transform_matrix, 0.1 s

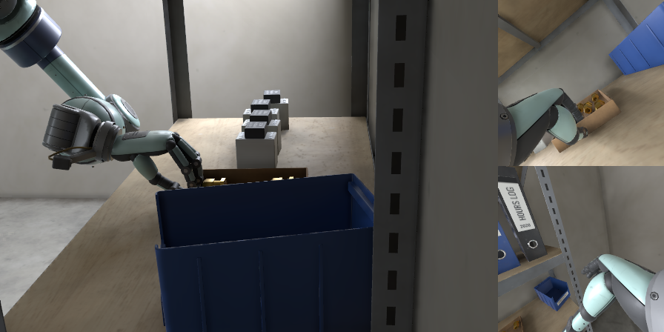R 423 -61 1345, 26 70 -66, 96 -23 14, 96, tips 15 -12 123, 21 106 124, 4 106 125, -13 107 122. L 460 377 967, 37 42 -83, -56 -61 -56, 0, tips 15 -40 124, 20 -54 125, 4 -55 125, -12 -57 122. Camera 1270 -99 1335, -76 56 -33, 61 79 -5
right matrix: 0.058 0.963 0.263 0.423 0.671 -0.233 0.704 -0.061 0.739 0.136 -0.660 1.345; gripper: 0.096; thumb: 0.015 -0.012 0.123; index: 0.021 0.106 0.124; middle: 0.004 0.106 0.125; ring: -0.013 0.107 0.122
left matrix: 0.742 -0.556 0.374 0.460 -0.670 -0.613 0.418 0.377 -0.003 -0.561 -0.828 0.967; gripper: 0.000; thumb: 0.015 -0.040 0.124; index: 0.020 -0.054 0.125; middle: 0.004 -0.055 0.125; ring: -0.012 -0.057 0.122

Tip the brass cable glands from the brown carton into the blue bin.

right matrix: 0.058 0.963 0.263 0.423 0.670 -0.233 0.704 -0.061 0.740 0.136 -0.659 1.345
left matrix: 0.736 -0.553 0.390 0.461 -0.677 -0.604 0.421 0.377 0.002 -0.574 -0.819 0.971; thumb: 0.019 -0.069 0.109; index: 0.020 -0.034 0.116; middle: 0.005 -0.045 0.120; ring: -0.012 -0.052 0.120
